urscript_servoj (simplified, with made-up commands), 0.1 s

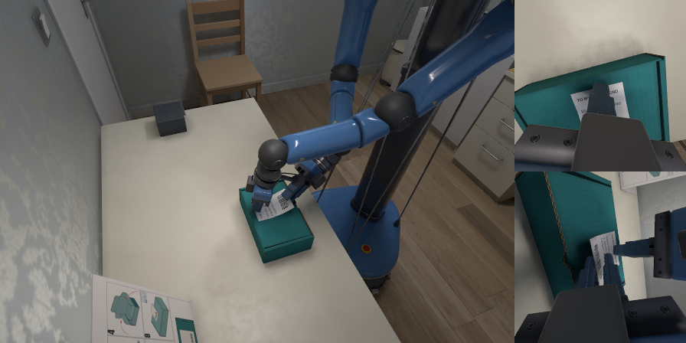R joints -39 -1 89 -50 -49 -18, 538 -11 98, 86 -5 -51, 49 -19 85, 13. L joints -24 41 44 4 -75 -23, 630 -50 84, 12 -12 -99, -73 -69 0, 0. Torso joints 759. Base. Camera 989 362 825, -45 -51 -73, -76 65 1
right: servoj([-0.6792, -0.0224, 1.5579, -0.8724, -0.8620, -0.3095])
right: rq_move(219)
left: servoj([-0.4263, 0.7079, 0.7638, 0.0652, -1.3121, -0.3977])
left: rq_move(255)
set_torso([0.759])
set_base([0.000, 0.000, 0.0000])

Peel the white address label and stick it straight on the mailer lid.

right: servoj([-0.6715, -0.0164, 1.5496, -0.8679, -0.8556, -0.3150])
left: servoj([-0.4247, 0.7144, 0.7305, 0.0682, -1.2873, -0.4026])
